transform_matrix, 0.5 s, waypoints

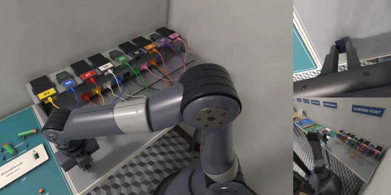R 372 316 28, -1 1 -100, 0 -100 -1, 17. Base. Camera 59 309 597, 52 -44 -73, -66 -75 -2
matrix: 1.000 -0.001 -0.014 0.372 -0.001 -1.000 0.010 0.316 -0.014 -0.010 -1.000 0.028; gripper: 0.017
base: 0.000 0.000 0.000

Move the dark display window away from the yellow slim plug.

matrix: 0.999 -0.034 -0.013 0.372 -0.034 -0.999 0.008 0.316 -0.013 -0.007 -1.000 0.012; gripper: 0.015
